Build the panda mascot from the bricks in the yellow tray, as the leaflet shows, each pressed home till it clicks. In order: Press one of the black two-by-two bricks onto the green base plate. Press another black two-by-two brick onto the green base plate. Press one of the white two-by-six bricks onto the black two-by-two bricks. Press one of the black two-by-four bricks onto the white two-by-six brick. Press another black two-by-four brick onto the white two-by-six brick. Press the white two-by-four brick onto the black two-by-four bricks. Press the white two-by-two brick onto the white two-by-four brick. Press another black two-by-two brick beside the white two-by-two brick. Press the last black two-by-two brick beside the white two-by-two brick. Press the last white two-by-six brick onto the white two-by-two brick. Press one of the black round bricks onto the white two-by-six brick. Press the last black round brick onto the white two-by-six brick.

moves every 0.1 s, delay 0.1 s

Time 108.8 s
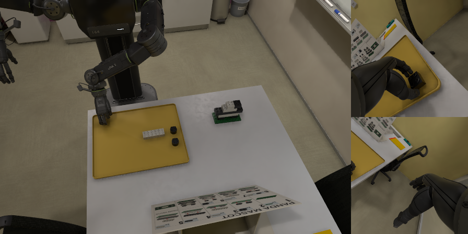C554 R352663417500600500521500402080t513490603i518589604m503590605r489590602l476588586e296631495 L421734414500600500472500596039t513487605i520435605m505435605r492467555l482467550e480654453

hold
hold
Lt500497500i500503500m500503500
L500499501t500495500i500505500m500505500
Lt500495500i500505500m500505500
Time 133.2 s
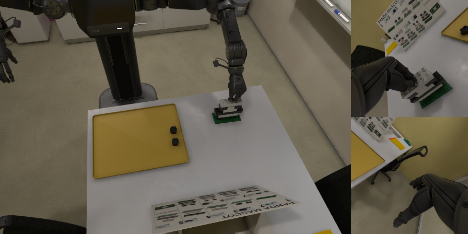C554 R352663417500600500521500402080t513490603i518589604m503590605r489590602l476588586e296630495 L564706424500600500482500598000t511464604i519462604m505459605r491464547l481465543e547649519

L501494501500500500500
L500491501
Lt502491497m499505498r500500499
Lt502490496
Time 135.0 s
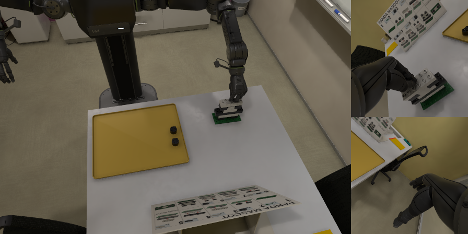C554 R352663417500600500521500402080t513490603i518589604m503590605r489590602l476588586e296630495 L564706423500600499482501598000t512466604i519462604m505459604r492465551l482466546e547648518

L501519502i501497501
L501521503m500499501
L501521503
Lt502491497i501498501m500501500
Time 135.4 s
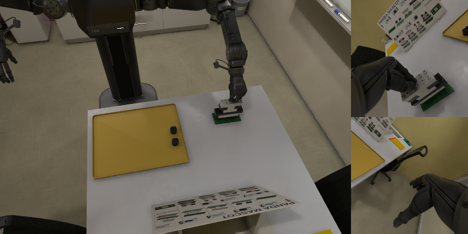C554 R351663417500600500521500402080t513490603i518589604m503590605r489590602l476588586e296630495 L564706422500600498482502598000t511467604i519463603m505460603r492465551l482466546e547649517

Lt503487495i501500500m500503499r500500499l500500499
L501518503r500499498l500500498
L501514503t503487495i500500499
L501510504r500499498l500499498
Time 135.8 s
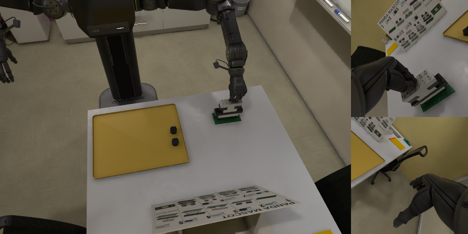C554 R351663417500600500521500402080t513490603i518589604m503590605r489590602l476588586e296630495 L564706422500600498482502598000t511465604i519464603m505461604r492465549l482466545e547649517

L501502502t502490497i499502499
L501499502t502494499i499502500m500500501
L501496501r500501501l501501501
L501494501l501501502
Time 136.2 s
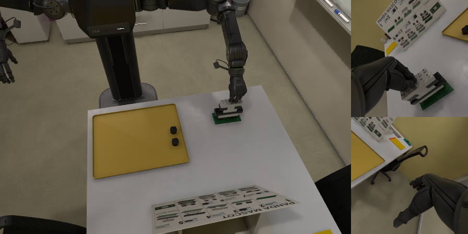C554 R352663417500600500521500402080t513490603i518589604m503590605r489590602l476588586e296630495 L564707423500600500482500598000t512464604i520462604m505460603r492464548l481465543e547649517

L500491501t501493498i499501500r500501502
L500490502
L499491502t502491497i499502499m500503499r500499500
Ll500500499
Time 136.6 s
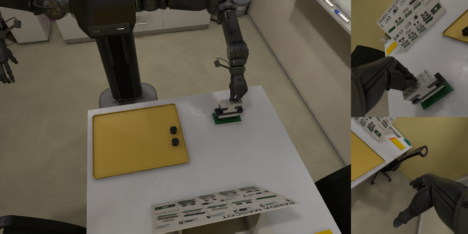C554 R352663417500600500521500402080t513490603i518589604m503590605r489590602l476588586e296630495 L564704423500600500482500598000t512464604i519460605m505459605r492465550l482466545e547649518

Lm500504498
Lt502492497r500500499
Lm500503498
Lt501495498i500501500m500502499l500499500
Lt501498499i501498500m499500500r500500501l500500501
Lr500501502l500500502
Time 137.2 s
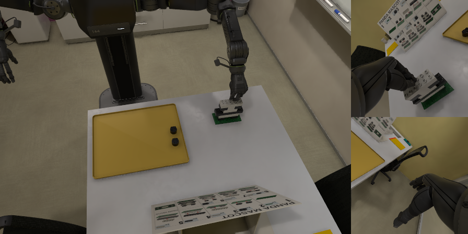C554 R352663417500600500521500402080t513490603i518589604m503590605r489590602l476588586e296630495 L564704423500600500482500598000t512464604i520461605m506459605r492465549l482466544e547648518

hold
L500499501
L500492501t500503500i502493502m500495501r500500502l500500501
L498484500t500514500i502482502m501484501r500501502l500500501
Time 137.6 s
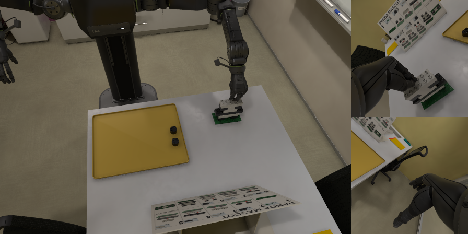C554 R352663417500600500521500402080t513490603i518589604m503590605r489590602l476588586e296630495 L564704423500600500482500598000t512465604i520461605m504458605r492465551l482466546e547648518

L488476497t500522500i503477501m500480501r500502503l500500501
L475473493500501500500i500480499m500483500r500501503l501502503e498488497
L458479487i499487499m500489500r500500503l501501503
L446488483
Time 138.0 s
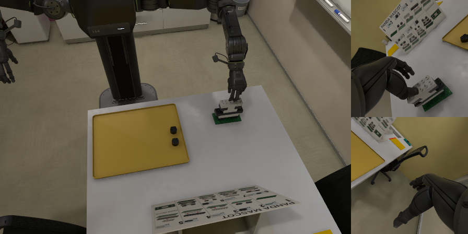C554 R352663417500600500521500402080t513490603i518589604m503590605r489590602l476588586e296630495 L560697421500600500482500598034t512485604i522438606m505438606r492467554l482467548e547647518

L438500481500501500500t501501500i498498499m501498499
L435509480500502500500
L436518480i499500500
L438524481e490496467
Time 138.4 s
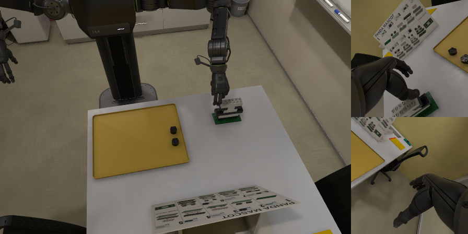C554 R352663417500600500521500402080t513490603i518589604m503590605r489590602l476588586e296630495 L541697415500600500483500599039t512487604i520435605m506435605r492466556l482467550e546644513

L441531482
L443536483499502501500
L445541483
L447542484
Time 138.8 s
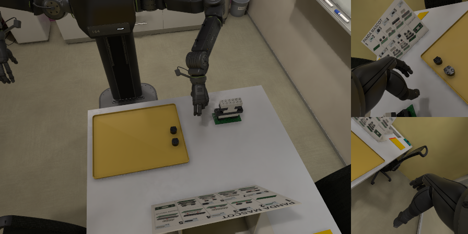C554 R352663417500600500521500402080t513490603i518589604m503590605r489590602l476588586e296630495 L522707408500600500485500599039t512487604i520434605m506435605r492466556l482467550e543643502

L451539485500501500500e481513462
L457535488500501500500e480512464
L466527491
L476520494
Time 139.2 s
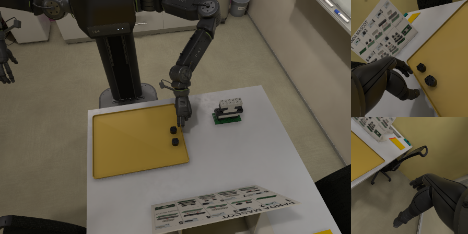C554 R352663417500600500521500402080t513490603i518589604m503590605r489590602l476588586e296630495 L506719403500600501486499599039t512487604i520434605m506435605r492466556l482467550e537647489

L486511497
hold
L498501500
hold
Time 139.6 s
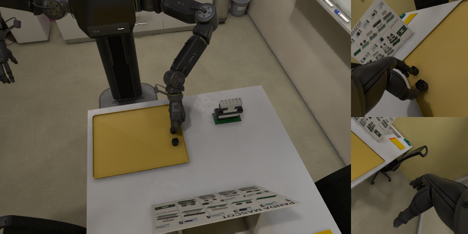C554 R352663417500600500521500402080t513490603i518589604m503590605r489590602l476588586e296630495 L502723401500600500486500599039t512487604i520434605m506435605r492466556l482467550e534649485

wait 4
L501500501
hold
hold
L501505501
L501511502500498500500
L500516502
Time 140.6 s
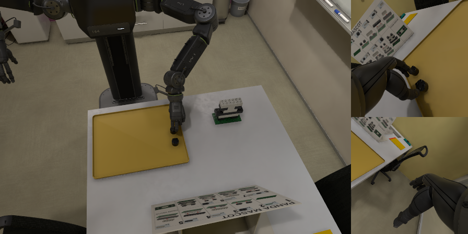C554 R352663417500600500521500402080t513490603i518589604m503590605r489590602l476588586e296630495 L502724401500600500486500599039t512487604i520434605m506435605r492466556l482467550e534650484

L500518501
L500518501
L501517501499499500500
L500516501
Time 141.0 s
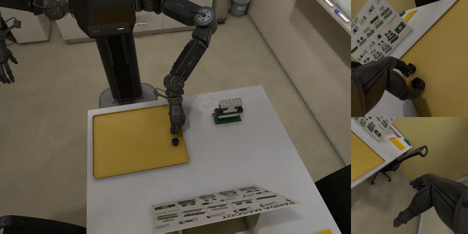C554 R352663417500600500521500402080t513490603i518589604m503590605r489590602l476588586e296630495 L502729401500600500485500599039t512487604i520434605m506435605r492466556l482467550e533653483

L500514501
L500510501
hold
hold
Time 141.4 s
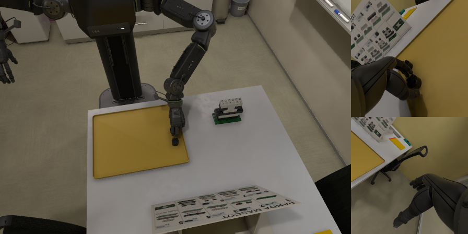C554 R352663417500600500521500402080t513490603i518589604m503590605r489590602l476588586e296630495 L502734401500600500484500599039t512487604i520434605m506435605r492466556l482467550e533656483

hold
hold
Lt500495501i500505500m500504501
hold
Lt500495500i500505500m500505500
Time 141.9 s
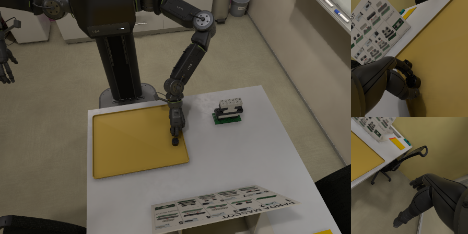C554 R352663417500600500521500402080t513490603i518589604m503590605r489590602l476588586e296630495 L502735401500600500484500599035t513485605i520437605m506437605r492466556l482467550e533656483

Lt500495500i500505500m500506500
Lt500495500i500505500m500506500
Lt500500499i500501500m500505500
Lt500494498i500503499m500502498
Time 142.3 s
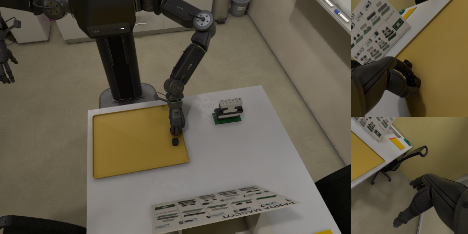C554 R352663417500600500521500402080t513490603i518589604m503590605r489590602l476588586e296630495 L502735401500600500484500599027t512482605i520441606m506442606r492466556l482467550e533656483

Lt501485496i499506498m499505497r500500498l500500499
Lt502476493i499510497m499508496l500500498
Lt502477493i499511497m499510497r500500497
L500495501l500500498
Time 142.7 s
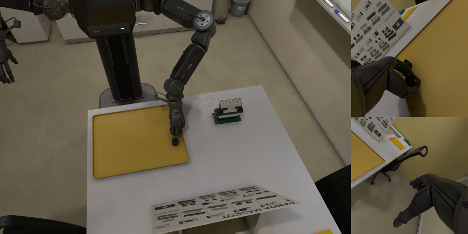C554 R352663417500600500521500402080t513490603i518589604m503590605r489590602l476588586e296630495 L502735401500600500484500599025t512479604i520442605m505442605r492467554l482467548e533656483

L500487501r500500498l501500498e500491499
L502475502m500510496r500500498e502484504
L506461503i498512497r500500498l500500498e507477510
L517454507e512476518
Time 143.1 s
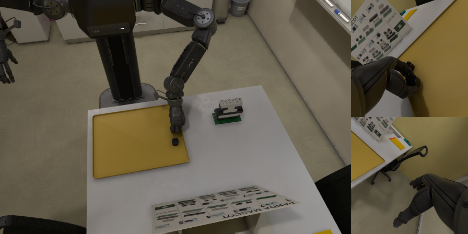C554 R352663417500600500521500402080t513490603i518589604m503590605r489590602l476588586e296630495 L502730401500600500484500599024t512479604i520442605m505443605r492467551l483467546e533654483

L534453511r500500498l500500498e517476528
L548457516501500500500
L556461518
L560463520r499499498l500499499
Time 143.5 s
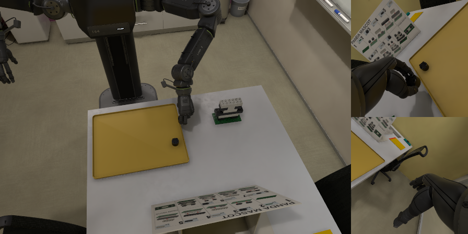C554 R352663417500600500521500402080t513490603i518589604m503590605r489590602l476588586e296630495 L513716405500600500484500599024t512479604i520442605m505443605r492467549l482467544e538646491

L561464520501499500500
L561465520
L562467520
L564471521e509499531
